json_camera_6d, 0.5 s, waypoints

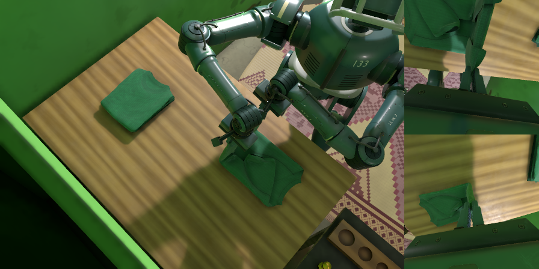R 94 22 1190, -13 31 94, -71 -69 13, 6. L 205 -84 1241, -12 31 94, -70 -70 14, 6. Base. Camera 1304, 3 -41 -91
{"right": {"position": [0.094, 0.022, 1.190], "rotation": [-0.695, 0.648, -0.312, -0.707, -0.694, 0.133], "gripper": 0.006}, "left": {"position": [0.205, -0.084, 1.241], "rotation": [-0.704, 0.643, -0.303, -0.700, -0.701, 0.139], "gripper": 0.006}, "base": [0.000, 0.000, 0.000]}

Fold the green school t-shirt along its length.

{"right": {"position": [0.082, 0.012, 1.194], "rotation": [-0.695, 0.648, -0.312, -0.707, -0.695, 0.133], "gripper": 0.007}, "left": {"position": [0.193, -0.094, 1.246], "rotation": [-0.704, 0.640, -0.308, -0.701, -0.698, 0.150], "gripper": 0.007}, "base": [0.005, 0.016, 0.000]}
